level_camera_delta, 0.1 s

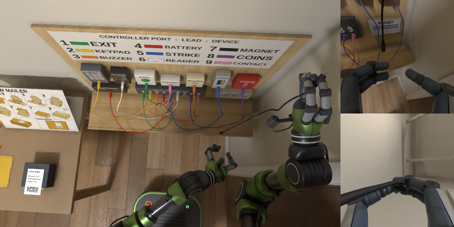R 269 462 174, -21 -82 53, -11 -52 -85, 0, tips 0 -8 129, 12 0 128, -12 11 130. L 208 1089 82, 40 53 75, 88 0 -47, 30, tips 0 24 130, 12 -23 131, -12 -23 131. Base. Camera 1268, -2 98 22, 100 2 0

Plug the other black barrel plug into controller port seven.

R500500500t500509495i500496496m500483488 L500500500500500500501t500500500i500500500m500500500 B500500500
